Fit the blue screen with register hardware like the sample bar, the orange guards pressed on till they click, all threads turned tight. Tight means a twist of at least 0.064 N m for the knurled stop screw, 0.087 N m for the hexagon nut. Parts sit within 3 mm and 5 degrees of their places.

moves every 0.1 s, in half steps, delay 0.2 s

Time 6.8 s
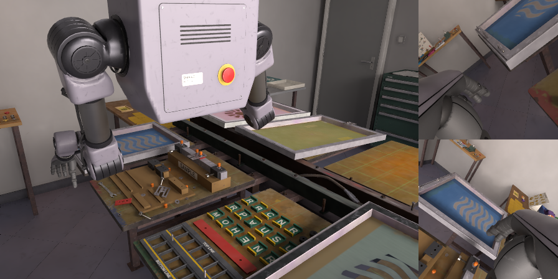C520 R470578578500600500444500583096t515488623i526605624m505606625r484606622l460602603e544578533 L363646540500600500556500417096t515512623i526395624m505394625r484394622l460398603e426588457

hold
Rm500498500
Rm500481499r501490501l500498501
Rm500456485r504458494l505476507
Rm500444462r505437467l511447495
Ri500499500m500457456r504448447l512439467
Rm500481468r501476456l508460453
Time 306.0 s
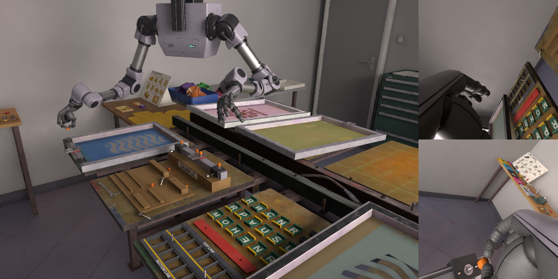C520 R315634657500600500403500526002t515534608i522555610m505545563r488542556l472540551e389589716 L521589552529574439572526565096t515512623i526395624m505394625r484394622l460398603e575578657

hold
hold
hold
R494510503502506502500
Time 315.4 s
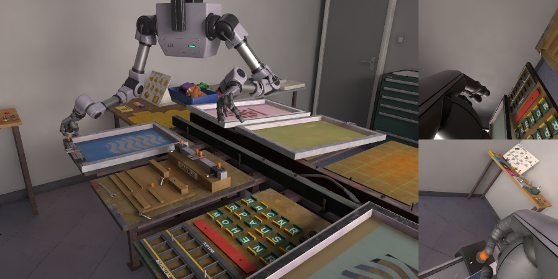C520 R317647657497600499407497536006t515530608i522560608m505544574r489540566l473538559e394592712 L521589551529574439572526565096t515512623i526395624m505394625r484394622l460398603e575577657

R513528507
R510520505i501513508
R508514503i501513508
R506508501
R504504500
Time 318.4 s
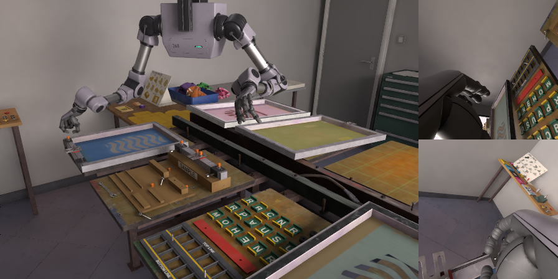C520 R330634632500600500404500527007t515531608i522562610m505544574r489540566l473538559e396590700 L544589548535574442565526571096t515512623i526395624m505394625r484394622l460398603e584577658

B523564578
B524567581
B523566580
R498500504 B523565580
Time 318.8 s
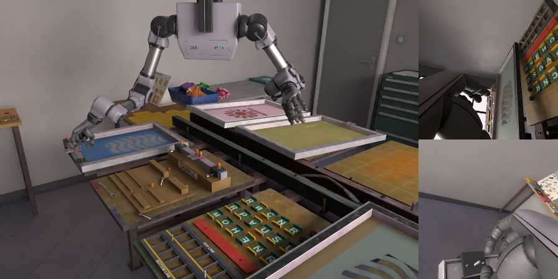C520 R365635585500600500400500506007t515531608i522562610m505544574r489540566l473538559e414590666 L591589546546574450549526583096t515512623i526395624m505394625r484394622l460398603e607577663

B522563577
B521557570
B518550561
B516542552
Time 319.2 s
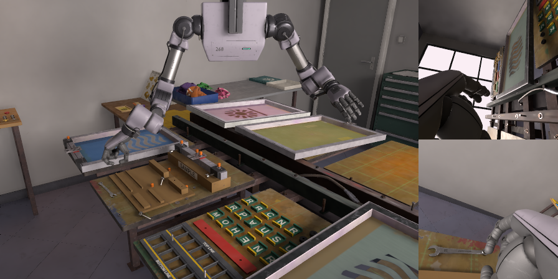C520 R413634543500600500401500484007t515531608i522562610m505544574r489540566l473538559e443590633 L642589557556574462529526592096t515512623i526395624m505394625r484394622l460398603e632577674

B513533541
B509523529
B505513516
hold
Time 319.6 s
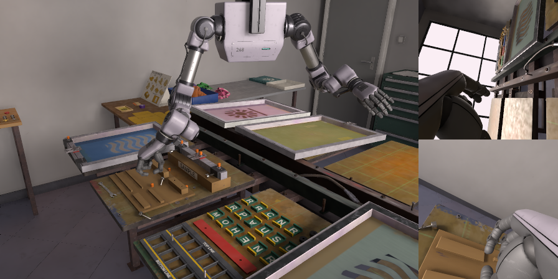C520 R447635524500600500405500470007t515530608i522562610m505544574r489540566l473538559e466590615 L672589569561574470516526595096t515512623i526395624m505394625r484394622l460398603e647577684

hold
hold
hold
hold
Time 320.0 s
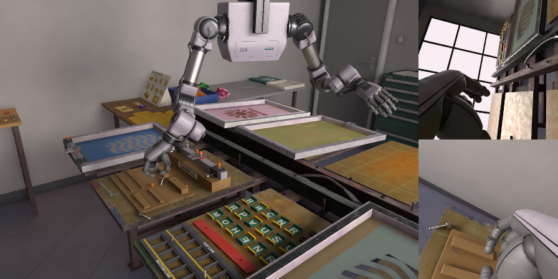C520 R450634522500600500405500469007t515530608i522562610m505544574r489540566l473538559e471590612 L675589571561574471514526596096t515512623i526395624m505394625r484394622l460398603e649577686

hold
R504502500500484500500
R510504501500466500500
R516508501500448500500
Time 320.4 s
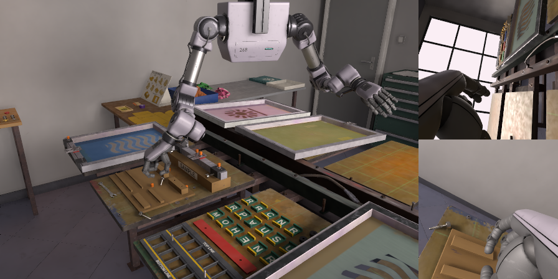C520 R451634522500600500405500468007t515530608i522562610m505544574r489540566l473538559e470590612 L675589571561574471514526596096t515512623i526395624m505394625r484394622l460398603e649577686

R520508500500436500500
R522510500500426500500
R522510500498422500500
R524510500498418498500
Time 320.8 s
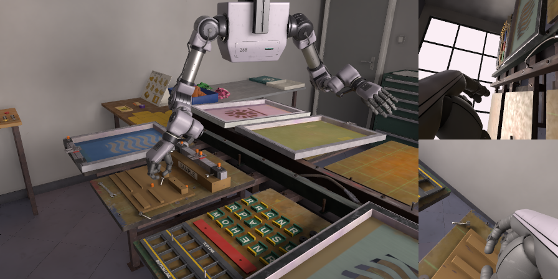C520 R454636522500600500425500434007t515530608i522562610m505544574r489540566l473538559e466590619 L675589571561574471514526596096t515512623i526395624m505394625r484394622l460398603e649577686

R524510500500418498500
R524510498500418498500
R522510498498420498500
R524512500498418498500
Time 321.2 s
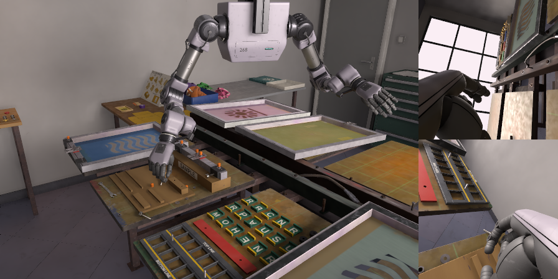C520 R459638522500600501472500404007t515530608i522562610m505544574r489540566l473538559e456586626 L675589571561574471514526596096t515512623i526395624m505394625r484394622l460398603e649577686

R524510500500420500500
R524510500500418500500
R524510498500420498500
R522510498500420498500
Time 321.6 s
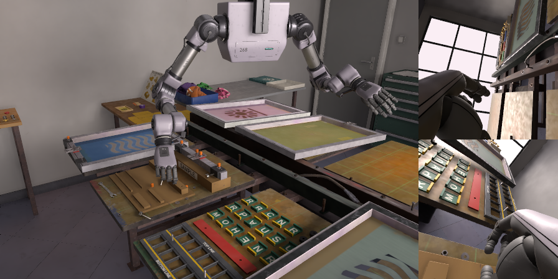C520 R464641522499600500530500404007t515530608i522562610m505544574r489540566l473538559e447580625 L675589571561574471514526596096t515512623i526395624m505394625r484394622l460398603e649577686

R524510498500418498500
R524510498500418498500
R524510498502418498500
R526508498502418498500
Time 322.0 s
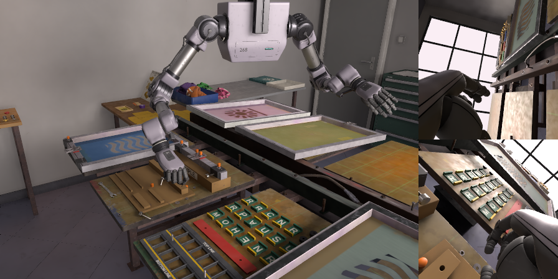C520 R469643522499600499576500435007t515530608i522562610m505544574r489540566l473538559e445577616 L675589571561574471514526596096t515512623i526395624m505394625r484394622l460398603e649577686

R526508498502418500500
R526510500500418500500
R526510500502420500500
R524510500502422500500
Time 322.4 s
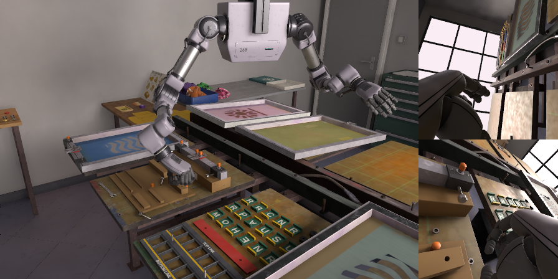C520 R474645521500600499599500487007t515530608i522562610m505544574r489540566l473538559e453579601 L675589571561574471514526596096t515512623i526395624m505394625r484394622l460398603e649577686

R522510498502430500500
R514516499502452500500
R510522501502474500500
R504516502502490502500
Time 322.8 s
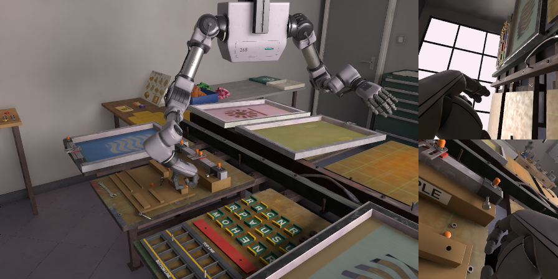C520 R478648521501600499593500538007t515530608i522562610m505544574r489540566l473538559e467579587 L675589571561574471514526596096t515512623i526395624m505394625r484394622l460398603e649577686

hold
R500500500
R500500500500500500500
hold
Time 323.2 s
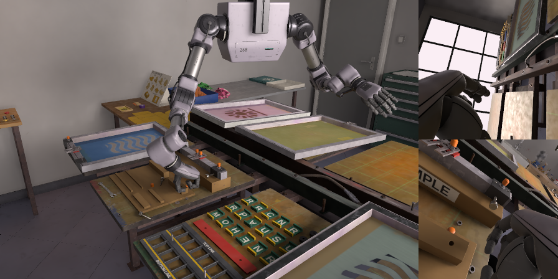C520 R479650521500600500590500544007t515530608i522562610m505544574r489540566l473538559e472579582 L675589571561574471514526596096t515512623i526395624m505394625r484394622l460398603e649577686

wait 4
R500502500
R500516500500498500500
R500532498500494500500
R502538498
R502536498
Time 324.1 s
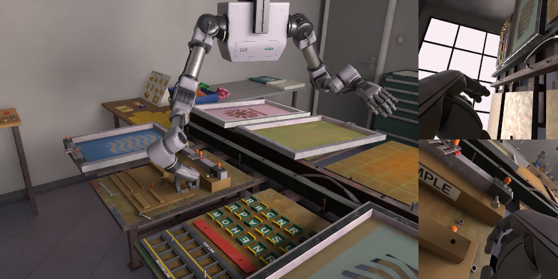C520 R479652522500600500589500545007t515530608i522562610m505544574r489540566l473538559e473578581 L675589571561574471514526596096t515512623i526395624m505394625r484394622l460398603e649577686

R500532500
R500522500
R500512500
R500504500
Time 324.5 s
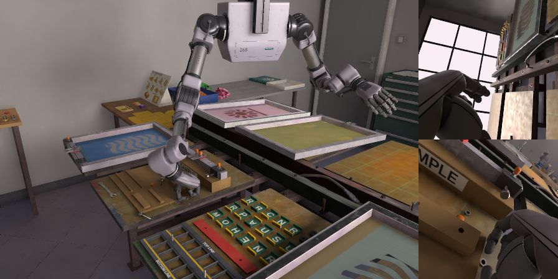C520 R479660521500600500588500547007t515530608i522562610m505544574r489540566l473538559e477576575 L675589571561574471514526596096t515512623i526395624m505394625r484394622l460398603e649577686

Rt501498500i500499500
Rt501504498i499493497m500500498r500500499l500500499
Rt502510496i499488494m500500497r500500497l500500497
Rt501510496i499489495m500500497
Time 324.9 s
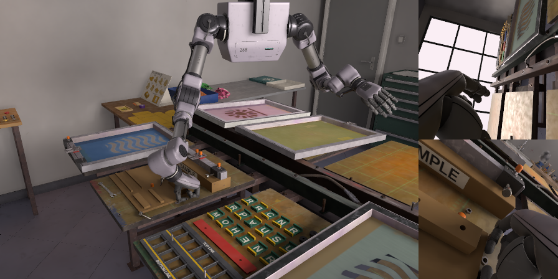C520 R479660521500600500588500547007t516530608i522561609m505544574r489540566l473538559e478575574 L675589571561574471514526596096t515512623i526395624m505394625r484394622l460398603e649577686

Rt500506498i499494498m500500497r500500497
Rt500501500i500499501m500500497r500500497l500500498
Rm500500497l500500498
Rm500500497r500500497l500500498
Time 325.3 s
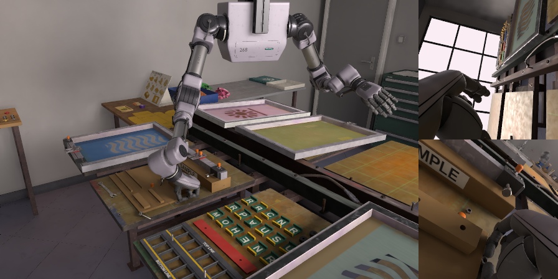C520 R479660521500600500588500547000t516535607i522555607m505544570r489540562l473538556e478575574 L675589571561574471514526596096t515512623i526395624m505394625r484394622l460398603e649577686

R500500500t501503500i500497500m500500497r500501497l500501498
Rm500500497l500501498
R502500498m500501498
R502500496r500501499l500501499
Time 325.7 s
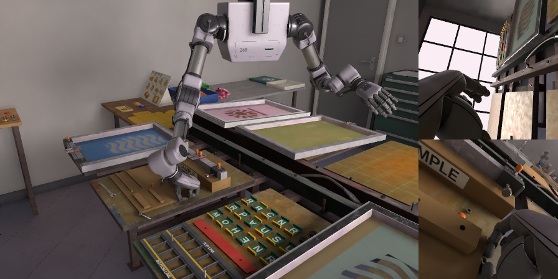C520 R479660521500600500588500547000t516534607i522554608m505544566r488541558l473538554e478575574 L675589571561574471514526596096t515512623i526395624m505394625r484394622l460398603e649577686

R504502496
R504502496t500504499i499496499
hold
hold
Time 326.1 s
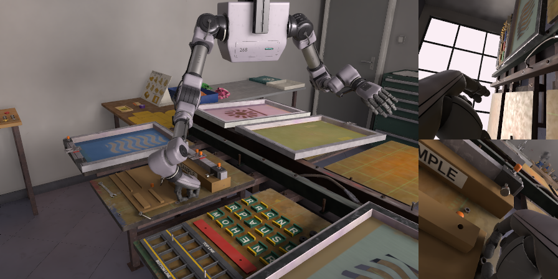C520 R479660520500600500588500547000t516534608i522554608m505545565r488542557l472540552e478574573 L675589571561574471514526596096t515512623i526395624m505394625r484394622l460398603e649577686

hold
Rt501504498i500498499
Rt500501500i500499500
Rt500499500i500501500
hold
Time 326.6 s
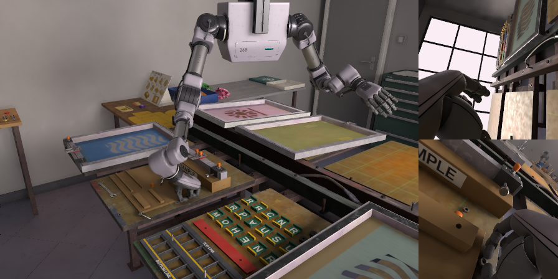C520 R480660520500600500588500547000t515534608i521553608m505545565r488542557l472540552e479574573 L675589571561574471514526596096t515512623i526395624m505394625r484394622l460398603e649577686

Rt500498500i500502500
hold
Rt500496500i500503500
Rt500494500i500504500
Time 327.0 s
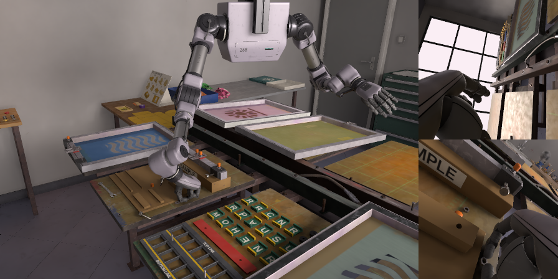C520 R480660520500600500588500547001t515533608i522554608m505545565r488542557l472540552e479574573 L675589571561574471514526596096t515512623i526395624m505394625r484394622l460398603e649577686

hold
hold
Rt500500501
hold
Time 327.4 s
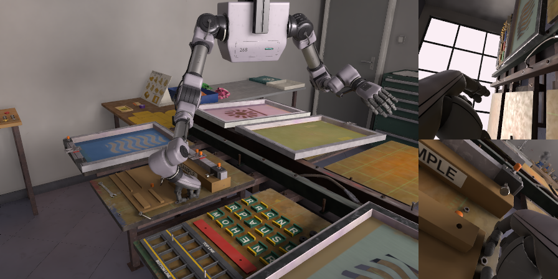C520 R480660520500600500588500547008t515528608i522558608m505545565r488542557l472540552e479574573 L675589571561574471514526596096t515512623i526395624m505394625r484394622l460398603e649577686

hold
R500500500
R498500502
hold
R498500502
R498502502
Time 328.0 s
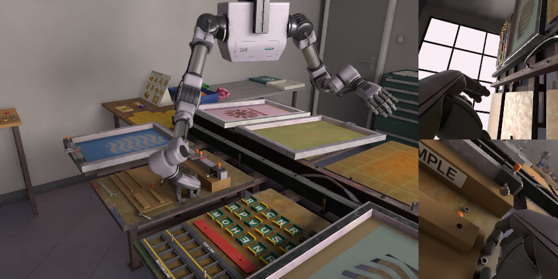C520 R479660520500600500588500547008t515529609i522559608m505545565r488542557l472540552e479574573 L675589571561574471514526596096t515512623i526395624m505394625r484394622l460398603e649577686

hold
Rt501500500
R500502502
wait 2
R500502502
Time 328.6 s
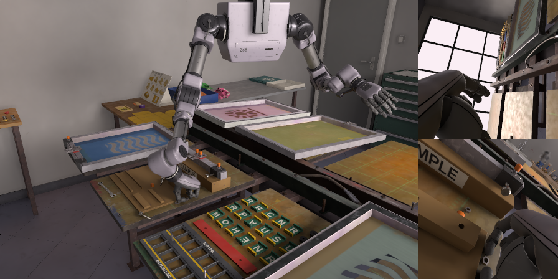C520 R479660521500600500588500547008t515529608i522559608m505545565r488542557l472540552e478574573 L675589571561574471514526596096t515512623i526395624m505394625r484394622l460398603e649577686

R500502504
hold
R500502504
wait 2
Rt500504500i500498501m500499510r500498509l501498507
Rt500506500i500497501
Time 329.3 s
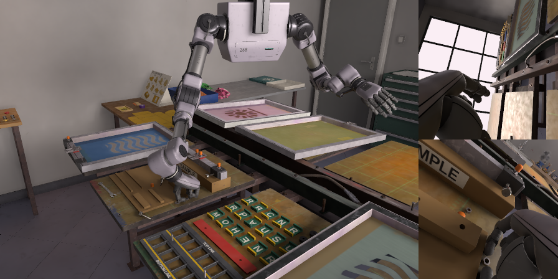C520 R479660521500600500588500547007t515529608i522559608m505545565r488542557l472540552e478575574 L675589571561574471514526596096t515512623i526395624m505394625r484394622l460398603e649577686

Ri500496501
Rt500504500i499496500
Rt500503500i499496500
Rt500500499i500499499m500500499
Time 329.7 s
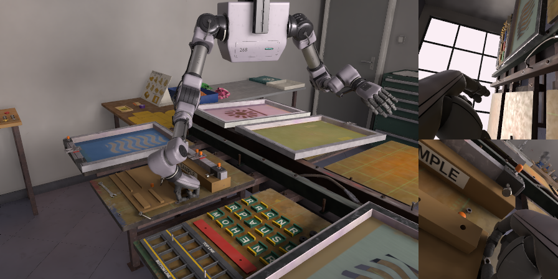C520 R479660521500600500588500547001t515534608i522556609m505543574r489540566l473537559e478575574 L675589571561574471514526596096t515512623i526395624m505394625r484394622l460398603e649577686

Rt501502499i500498498m500500497r500500497l500500498
hold
R500496498t501504499i500496499m500500497r500500497l500500497
R502488498m500500497r500500497
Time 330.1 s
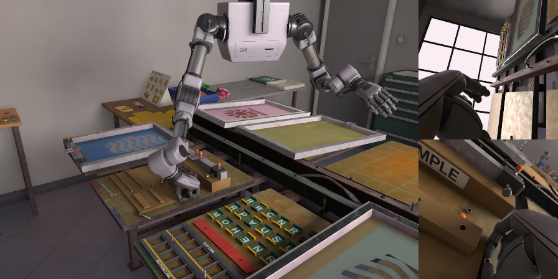C520 R479660521500600500588500547000t515534608i522555609m505544573r489540566l473538559e478575574 L675589571561574471514526596096t515512623i526395624m505394625r484394622l460398603e649577686

R502480500m500500497r500500497l500500498
R500474500t501504499i500496498m500500497l500500498
R498462500m500500497r500500497l500500498
R498442498m500500497r500501498l500501498
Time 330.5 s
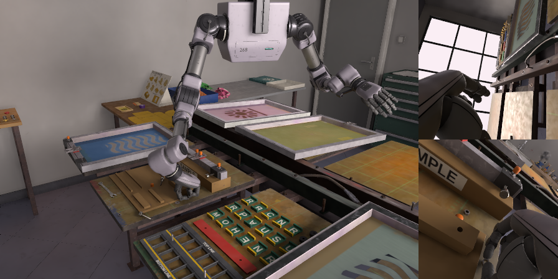C520 R479658521500600500588500547000t515535608i521554610m505544570r489540561l473538556e477576576 L675589571561574471514526596096t515512623i526395624m505394625r484394622l460398603e649577686

R500428502
R500420500m500501498r500501499l500501499
R500424500
R500440500
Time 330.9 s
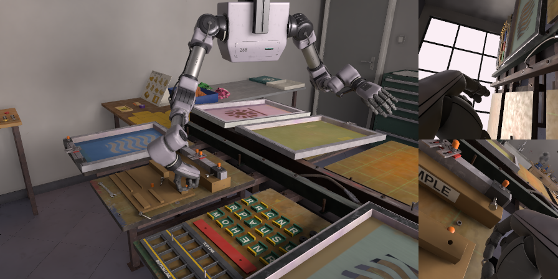C520 R479647521500600500588501547000t516535608i521554610m505544566r488541559l473538553e472579582 L675589571561574471514526596096t515512623i526395624m505394625r484394622l460398603e649577686

R500464502t500504498m500500499r500501499l500501499
R500484500
hold
hold
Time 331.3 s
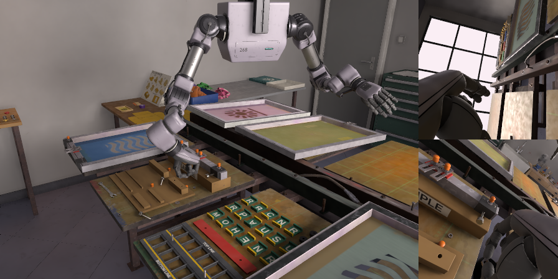C520 R479635521500600500588500547000t515535608i521554610m505545565r488542558l473539553e466578585 L675589571561574471514526596096t515512623i526395624m505394625r484394622l460398603e649577686

hold
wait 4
R498500500 B499497497
B499490489
B498479477
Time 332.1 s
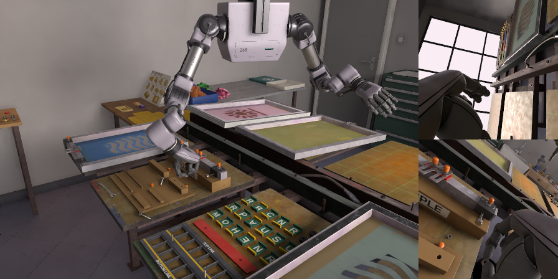C520 R479634521500600500588500547000t515535608i521554610m505545564r488542557l472540552e466578585 L675589571561574471514526596096t515512623i526395624m505394625r484394622l460398603e649577686

B496468465
R496500500 B494458454
B493450445
B491442436
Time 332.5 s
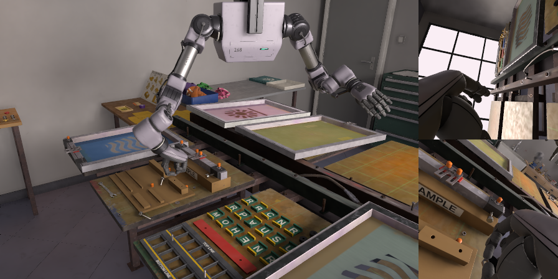C520 R464634524500600500591500542000t515535608i521554610m505545564r488542557l472540552e455578589 L663589563560574468520526595096t515512623i526395624m505394625r484394622l460398603e643577680

B490436429
B489433425
B488430421
B488429421
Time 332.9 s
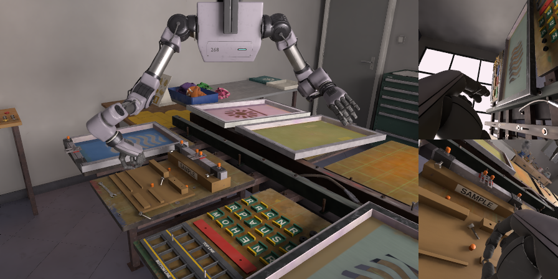C520 R420634540500600500597500525000t515535608i521554610m505545564r488542557l472540552e422578605 L623589543553574458536525590096t515512623i526395624m505394625r484394622l460398603e624577661

B489432424
B489434426
B490440433
B492446440
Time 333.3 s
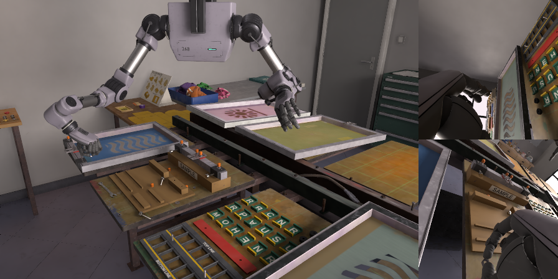C520 R370635571500600500600500503000t515535608i521554610m505545564r488542557l472540552e386578634 L567589528542574447555525580096t515512623i526395624m505394625r484394622l460398603e595578643

B494454449
B495464460
B497475471
B498486483
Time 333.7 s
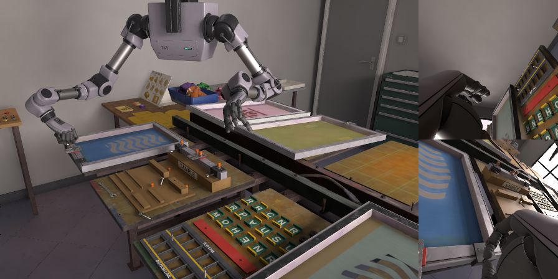C520 R335634602500600500599500485000t515535608i521554610m505545564r488542557l472540552e363578662 L522589526532574441568525569096t515512623i526395624m505394625r484394622l460398603e570578634

hold
hold
hold
hold
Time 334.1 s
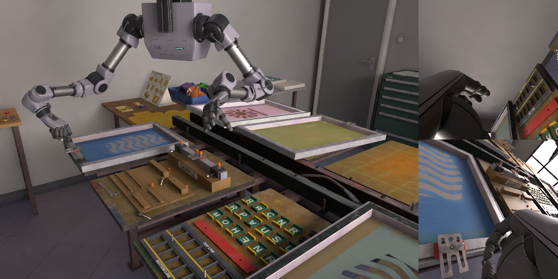C520 R326634614500600500598500479000t515535608i521554610m505545564r488542557l472540552e357578672 L508589527529574439572526565096t515512623i526395624m505394625r484394622l460398603e562578632

hold
hold
R500500502500514498500
R501502506500532496500
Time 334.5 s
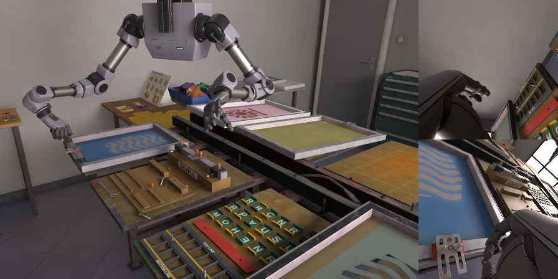C520 R326635613500600500598500480000t515535608i521554610m505545564r488542557l472540552e357578671 L509589527529574439572526565096t515512623i526395624m505394625r484394622l460398603e563577632

R501502512501550494500
R503504512499564492500
R503504514499574490500
R503504516499578490500
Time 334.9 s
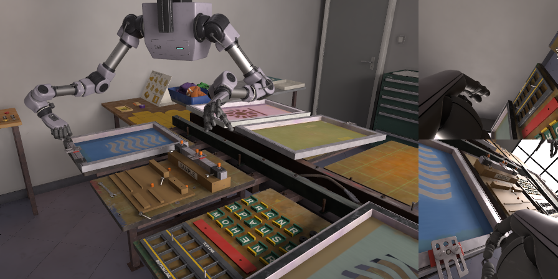C520 R326635614502600500592498461000t515535608i521554610m505545564r488542557l472540552e356578678 L509589527529574439572526565096t515512623i526395624m505394625r484394622l460398603e563577632

R503504516499578490500
R503504514497578490500
R505504514497578490500
R505504516497580490500
